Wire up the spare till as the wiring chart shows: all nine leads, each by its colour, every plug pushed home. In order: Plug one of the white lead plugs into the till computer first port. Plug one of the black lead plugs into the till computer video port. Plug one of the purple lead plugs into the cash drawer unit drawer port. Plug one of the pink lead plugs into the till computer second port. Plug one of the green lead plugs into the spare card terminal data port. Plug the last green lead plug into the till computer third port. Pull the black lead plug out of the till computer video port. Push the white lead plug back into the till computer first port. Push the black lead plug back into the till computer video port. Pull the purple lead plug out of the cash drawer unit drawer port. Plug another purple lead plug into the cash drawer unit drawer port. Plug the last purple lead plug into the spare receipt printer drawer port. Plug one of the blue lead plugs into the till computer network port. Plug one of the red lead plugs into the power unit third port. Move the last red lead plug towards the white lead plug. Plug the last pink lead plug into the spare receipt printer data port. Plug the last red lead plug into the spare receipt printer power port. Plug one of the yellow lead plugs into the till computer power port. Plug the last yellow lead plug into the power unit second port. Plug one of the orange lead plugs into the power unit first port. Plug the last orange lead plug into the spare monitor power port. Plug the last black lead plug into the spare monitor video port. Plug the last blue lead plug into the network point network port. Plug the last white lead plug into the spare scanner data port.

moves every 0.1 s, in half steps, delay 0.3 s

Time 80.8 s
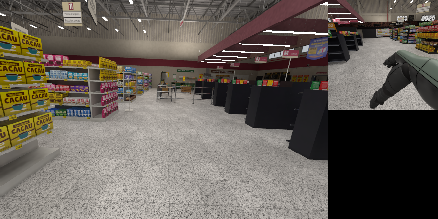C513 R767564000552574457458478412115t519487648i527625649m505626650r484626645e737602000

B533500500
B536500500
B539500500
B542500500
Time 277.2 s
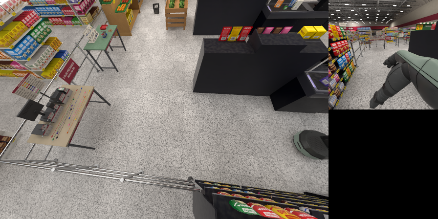C564 R999890314450574455419478554115t519487648i527625649m505626650r484626645e999927328

B512500500
B508500500
B504500500
B502500500
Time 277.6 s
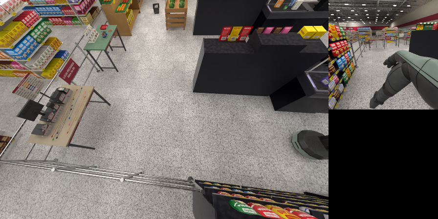C564 R999890314450574455419478554115t519487648i527625649m505626650r484626645e999927328

B505500500
B511500499
B517500498
B523500497
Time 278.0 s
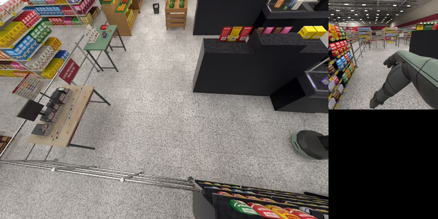C564 R999890314450574455419478554115t519487648i527625649m505626650r484626645e999927328

B529500496
B534500495
B538500494
B543500494
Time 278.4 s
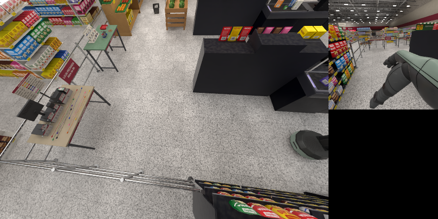C564 R999890314449574455419478555115t519487648i527625649m505626650r484626645e999927328

B547500493
B551500493
B554500492
B557499492
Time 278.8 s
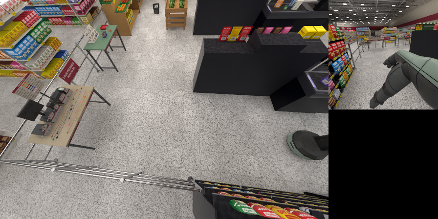C564 R999889316448574456420478556115t519487648i527625649m505626650r484626645e999927328

B560499492
B562500494
B563500493
B563499491
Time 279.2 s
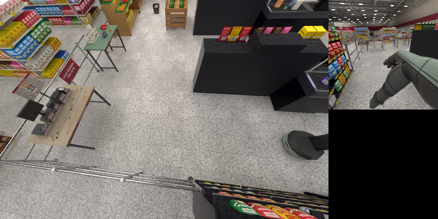C564 R999890319447574457422478558115t519487648i527625649m505626650r484626645e999927329

B564499491
B563500493
B562500493
B561499491
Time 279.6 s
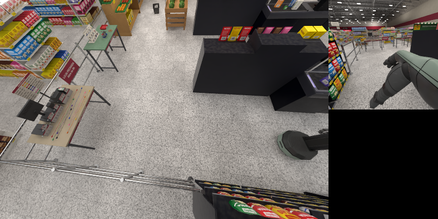C564 R994890323446574459423478560115t519487648i527625649m505626650r484626645e999927331

B559499491
B556500494
B554500495
B550500493
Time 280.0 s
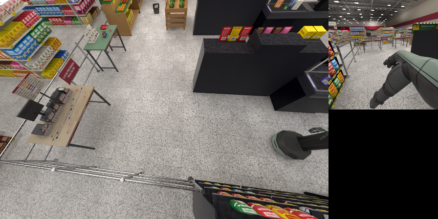C564 R966890328445574460425478562115t519487648i527625649m505626650r484626645e999927333

B546500493
B542500494
B537500495
B532500496
